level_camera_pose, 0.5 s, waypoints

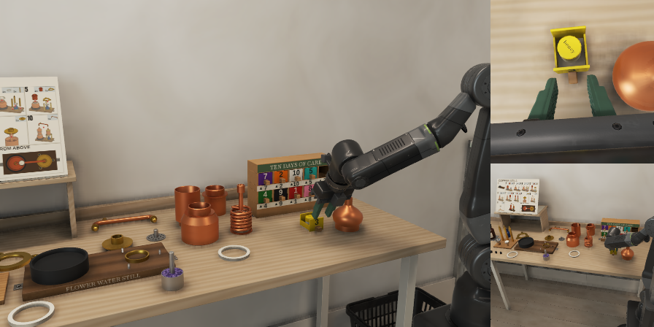R 228 441 1220, -20 87 45, 91 0 40, 36. Base. Camera 506, 0 23 97, 100 0 0
R557610555480587545591500540036 B500500500

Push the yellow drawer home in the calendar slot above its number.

R552614566480587546592500540046
